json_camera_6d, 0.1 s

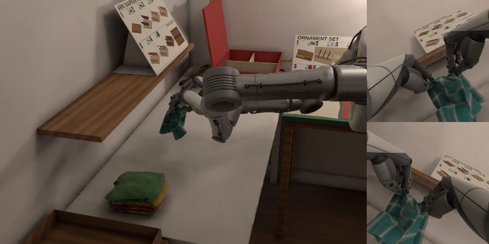R 0 -91 1657, -77 58 27, -64 -73 -25, 0, tips 17 41 134, 26 53 135, 7 55 136, -11 52 131. L -26 -53 1583, -62 36 70, 59 80 11, 0, tips 18 -45 134, 26 -60 137, 6 -60 136, -11 -52 132. Base. Camera 888, -4 -89 -45
{"right": {"position": [0.000, -0.091, 1.657], "rotation": [-0.050, 0.360, -0.931, -0.640, -0.727, -0.247], "gripper": 0.000, "thumb": [0.017, 0.041, 0.134], "index": [0.026, 0.053, 0.135], "middle": [0.007, 0.055, 0.136], "ring": [-0.011, 0.052, 0.131]}, "left": {"position": [-0.026, -0.053, 1.583], "rotation": [0.520, -0.484, 0.704, 0.591, 0.799, 0.113], "gripper": 0.000, "thumb": [0.018, -0.045, 0.134], "index": [0.026, -0.060, 0.137], "middle": [0.006, -0.060, 0.136], "ring": [-0.011, -0.052, 0.132]}, "base": [0.000, 0.000, 0.000]}

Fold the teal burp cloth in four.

{"right": {"position": [-0.020, -0.089, 1.675], "rotation": [-0.038, 0.355, -0.934, -0.635, -0.730, -0.252], "gripper": 0.000, "thumb": [0.022, 0.081, 0.112], "index": [0.018, 0.029, 0.122], "middle": [0.005, 0.040, 0.128], "ring": [-0.011, 0.052, 0.131]}, "left": {"position": [-0.045, -0.051, 1.601], "rotation": [0.534, -0.486, 0.692, 0.586, 0.803, 0.112], "gripper": 0.000, "thumb": [0.023, -0.085, 0.111], "index": [0.019, -0.032, 0.123], "middle": [0.005, -0.047, 0.129], "ring": [-0.011, -0.052, 0.131]}, "base": [0.000, 0.000, 0.000]}
